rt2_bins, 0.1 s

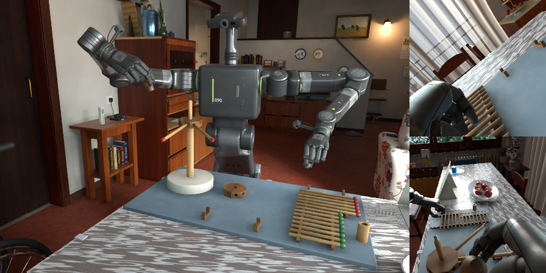R 489 -200 410, -51 39 -76, 53 84 8, 30, tips 15 25 124, 23 69 125, 6 69 125, -10 43 56, -22 42 51. L 393 359 119, 36 -12 -93, -90 23 -38, 8, tips 18 -31 106, 18 -64 108, 6 -43 74, -10 -40 66, -21 -39 60. Base. Camera 1423 279 476, -93 -27 -24, -28 96 1

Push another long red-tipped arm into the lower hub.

0 128 128 128 128 128 128 215 128 128 128 128 128 128 128 128 128 128 128 128 128 128 128 125 139 114 130 129 135 235 128 128 128 128 128 128 128 128 128 128 128 128 128 128 128 128 128 128
